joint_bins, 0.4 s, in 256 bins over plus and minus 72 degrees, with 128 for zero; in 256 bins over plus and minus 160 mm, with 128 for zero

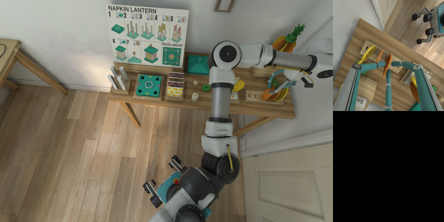R joints 128 35 71 103 69 89 -4, 126 -750 132, 1 1 -100, 74 68 1, 21, tips 0 -17 200, 14 8 199, -14 8 199. Torso joints 200. Base. Camera 193 -48 893, 27 -23 -93, -66 -75 0

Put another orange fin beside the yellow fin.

128 128 128 128 128 128 129 28 128 130 128 126 127 128 129 127 128 128 128 128 128
